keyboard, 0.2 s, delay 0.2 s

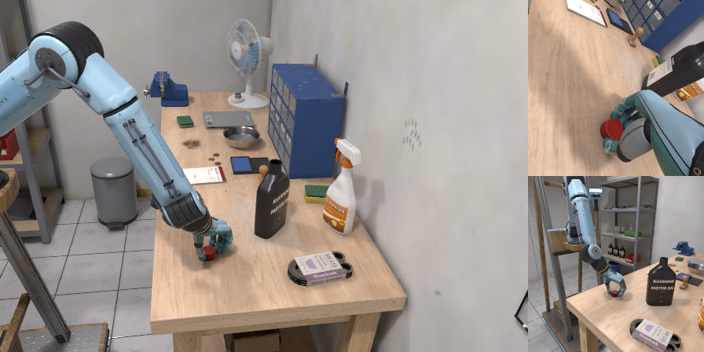R -102 750 890, 0 100 0, 47 0 88, 33, tips 15 22 124, 21 70 125, 4 69 125, -12 64 122, -28 66 109. Camera 1649, 3 50 87, 100 -6 0

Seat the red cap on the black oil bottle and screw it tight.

> d2 r30 w2 q3 x15
